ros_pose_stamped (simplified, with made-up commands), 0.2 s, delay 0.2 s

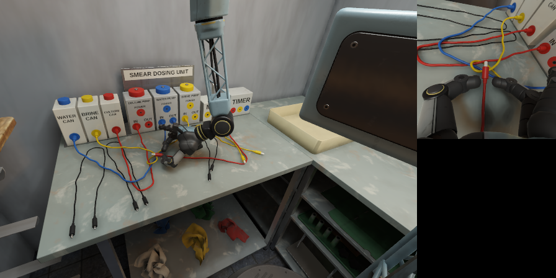R 670 94 831, 56 58 -60, 81 -55 22, 21, tips 0 -23 158, 30 125 157, 0 21 160, -30 125 157. Camera 119 391 1332, 59 -58 -56, -67 -74 7
pose: {position: {x: 0.6700, y: 0.0936, z: 0.8309}, orientation: {x: -0.767, y: -0.459, z: -0.433, w: 0.117}}
gripper: {position: 0.0208}
thumb: {thumb_x: 0.0000, thumb_y: -0.0231, thumb_z: 0.1578}
index: {index_x: 0.0303, index_y: 0.1247, index_z: 0.1566}
middle: {middle_x: 0.0000, middle_y: 0.0210, middle_z: 0.1601}
ring: {ring_x: -0.0303, ring_y: 0.1247, ring_z: 0.1569}

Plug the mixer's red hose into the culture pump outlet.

pose: {position: {x: 0.6707, y: 0.0950, z: 0.8222}, orientation: {x: -0.767, y: -0.457, z: -0.435, w: 0.118}}
gripper: {position: 0.0210}
thumb: {thumb_x: 0.0000, thumb_y: -0.0234, thumb_z: 0.1581}
index: {index_x: 0.0303, index_y: 0.1247, index_z: 0.1565}
middle: {middle_x: 0.0000, middle_y: 0.0208, middle_z: 0.1601}
ring: {ring_x: -0.0303, ring_y: 0.1246, ring_z: 0.1569}
